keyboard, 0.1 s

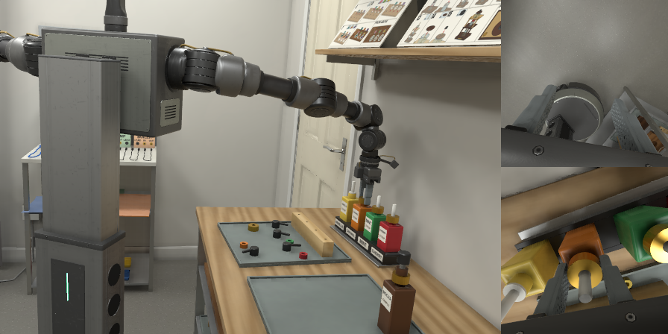R 429 446 1570, 0 100 0, 15 0 -99, 37. L -739 364 1880, 0 100 0, 89 0 47, 68. Base. Camera 598, 2 22 97, 100 -7 0

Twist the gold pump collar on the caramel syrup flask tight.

R> e13 x6
